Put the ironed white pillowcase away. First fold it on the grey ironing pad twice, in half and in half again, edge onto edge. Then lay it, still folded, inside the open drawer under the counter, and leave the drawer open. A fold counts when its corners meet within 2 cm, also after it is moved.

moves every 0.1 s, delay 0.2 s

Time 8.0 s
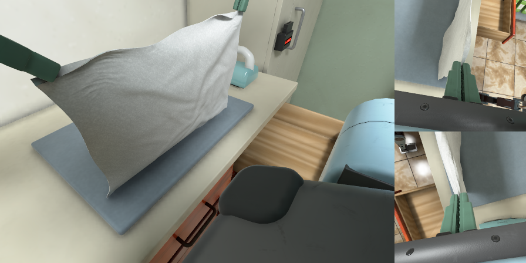C539 R522525380475596491423486563002e580497327 L462524300542571557580501440002e407518208 E448540

R473520519504501503500 L473519519499500501500
R468538527503500502500 L469537526497500502500
R468539527503501502500 L469540526496500502500
R470538524503501502500 L470539523496500503500
R471537523503500502500 L470537523497500503500
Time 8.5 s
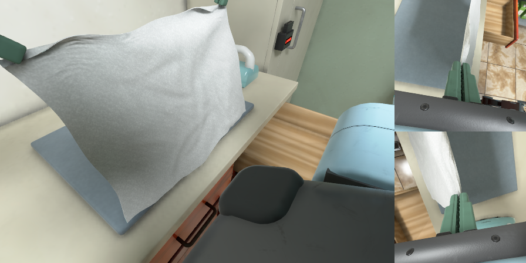C539 R511527387471596500425477562002e574496328 L450526307543570557580500439002e406521209 E448540

R470538524503500502500 L471537524497500503500
R469539526503501502500 L470539524497500503500
R469538525503501502500 L470538523497500503500
R470537524504501503500 L470537523497499503500
R470538524504500503500 L471537524497499503500
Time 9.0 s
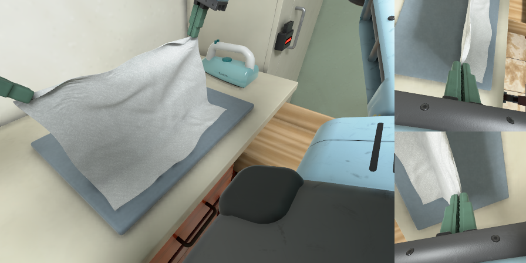C539 R494548399468595504427472562002e562502337 L434546320540575552579500439002e409531218 E448540

R474538522 L474538522496500503500
R489539510498500498500 L489539509495500504500
R507539496493499495500 L508539495493499506500
R522536484489497492500 L523536484492500507500
R531534478487497490500 L530536479491500507500
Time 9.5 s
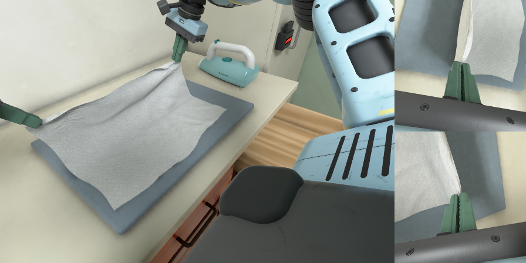C539 R484568408468595505427472562002e548512343 L423567329535581546580500439002e418538229 E448540

R533535477486497490500 L533536477490500507500
R531532478487497491500 L531533478490500507500e497499497
R520520486492498494500 L519520486
R507506495497499497500 L507506495498500501500
R500500499
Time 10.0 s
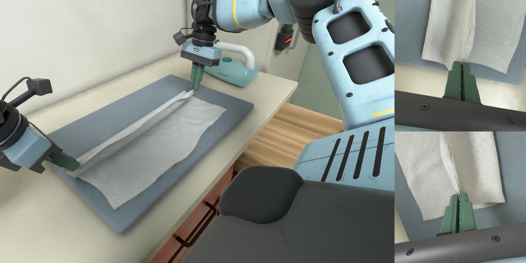C539 R499586397483597482421498561002e552518346 L439586319524592532580500440002e413542225 E448540

L499500500
hold
hold
hold
R500500500
L500500500
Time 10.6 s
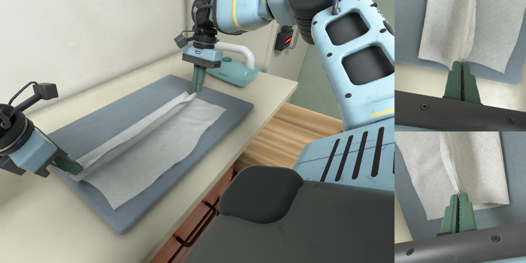C539 R499587397485597481420500561002e552518346 L439586318524592531580500440002e413541225 E448540

R504502499499500500500 L505502497
R511508495497499502500 L518507491
R518512492496498503500 L528511485500499500500
R522514491495498504500 L533512483500498500500
R520513490495499503500 L530512483500498500500
R517513490497499502500 L524512486
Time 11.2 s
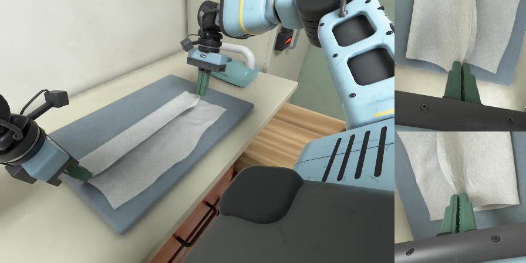C539 R504590395483596477420500559002e557520347 L446589315523592532580500440002e411542224 E448540

R515511491 L518511489
R514511491 L515511490
R511509492 L512509492
R506505496 L506505495
hold
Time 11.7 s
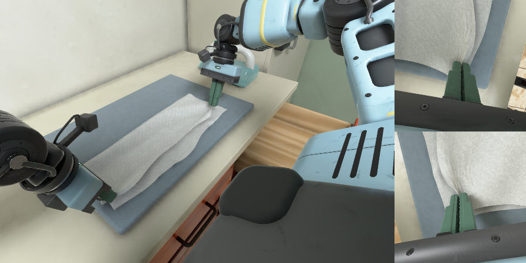C539 R513596390480594473419499558002e568523346 L458595308523592532581500442002e410543222 E448540

hold
hold
R502500499500500500513 L502499499500500500513
R504500498500500500527 L503499498500500500527
R504499497 L503499498
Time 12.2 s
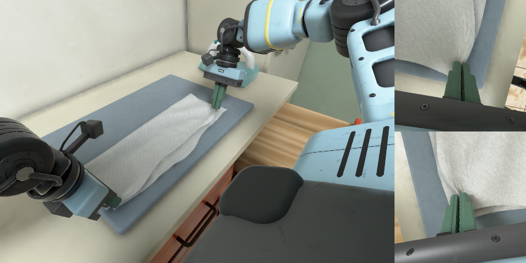C539 R514597389480594472419500558002e570524346 L460596307523592532581500442002e409543222 E448540

R503496498500500500522 L503497498500500500527
R502487499 L502487498
R501478499 L501478499
R501483499 L500483500
R500494499
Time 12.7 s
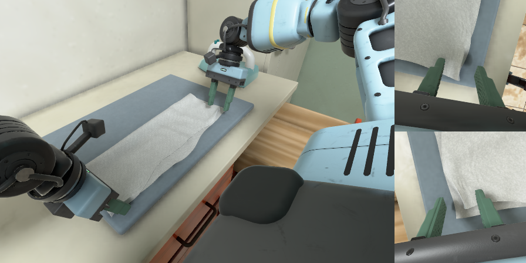C539 R516595388480594472419500558045e573523345 L461594305523592532581500442046e409542221 E448540

R500500500 L500500500
hold
R500501500500500499486 L500500501500500500486
R501505501503499498500 L498504505
R501509503507497496481 L497509511500500500479
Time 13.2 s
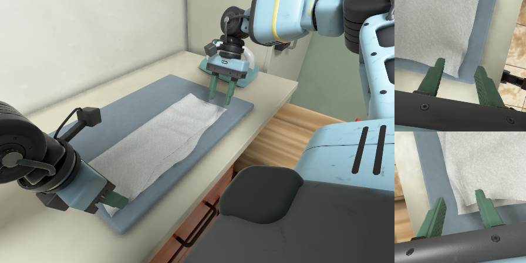C539 R516591388480594472419500558045e574522344 L461590305523592532581500442046e410540221 E448540

R501511503508497494500 L496511513
R501511503508497494489 L496511513500500500488
R502512503509497494500 L496511513
R501510503508497495500 L496511512
R499509503505498497500 L497509508
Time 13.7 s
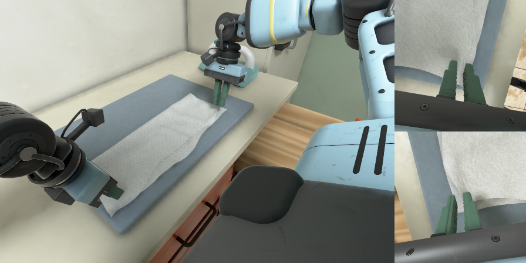C539 R516595389489598482416500555005e572520344 L459594311523592532581500442004e412543224 E448540

R497508503 L498507504
R497507503 L499506501
R498506502 L500506500
R500504500500500500497 L502503499
R503501498 L503501499
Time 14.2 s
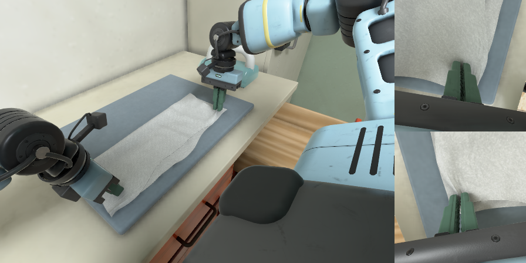C539 R516600390494599490415500552005e570519344 L458598314523592532581500442003e414546227 E448540

R505501497500500500506 L503501499
R506501497 L504501498
R506501498 L504501498
R506500497 L504501498
R504496498 L503497499
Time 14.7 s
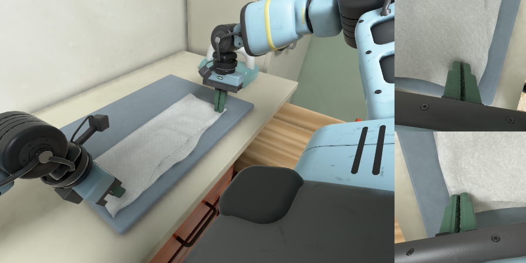C539 R517601390494599490415500552003e572519344 L459599314523592532581500442003e413546227 E448540

R501491499500501500517 L502491498500501500520
R497485500498506501500 L501486494500504500500
R495482499497510502522 L500484489500508500533
R493481499496512503500 L499483486500512500500
R493482498496513503500 L500483485500512500500
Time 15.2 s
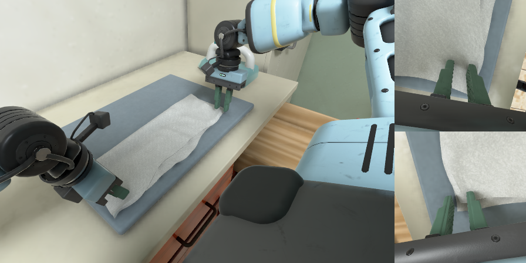C539 R518597389493599489417500555020e574518343 L460596312523592531580500440023e413544226 E448540

R495488499497509502500 L501490490499508500500
hold
L500500500
hold
R498500499500501500500 L499500500501500501500e499496498
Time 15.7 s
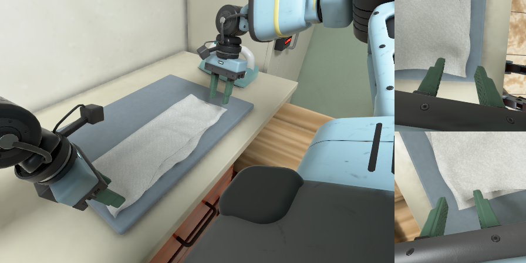C539 R516590388487598485427500568040e574517342 L461589307528592527569500428046e410542223 E448540

R489499493500506501500e497492498 L498500498503504505500e498493497
R479497486500512501500 L496499496506509509503
R473496482500514501500 L494498495507512510500
R473497481500515501500 L494499494507512511503
R473496482500515501500 L494499495507512512500
